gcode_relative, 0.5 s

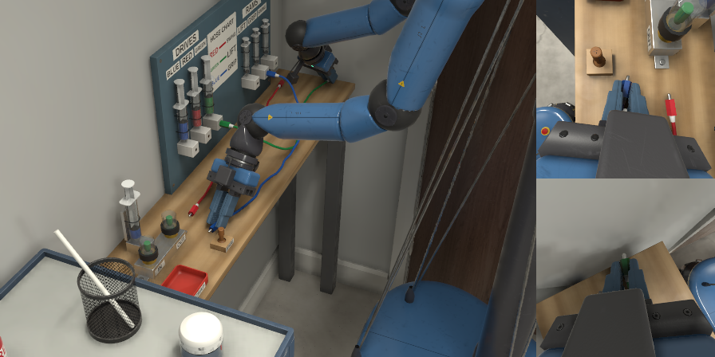R 500 -375 18, -18 -60 -78, -96 29 0, 13. L 496 322 18, 12 61 -78, 98 -19 0, 13. Base. Camera -79 1339 976, 33 -74 -59, -91 -41 -1

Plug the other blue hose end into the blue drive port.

T1 G91 G1 X2.6 Y3.7 Z24.9 A0.0 B0.0 C3.5 S0.3
T2 G91 G1 X0.2 Y-1.0 Z14.3 A0.0 B0.0 C-1.0 S0.4
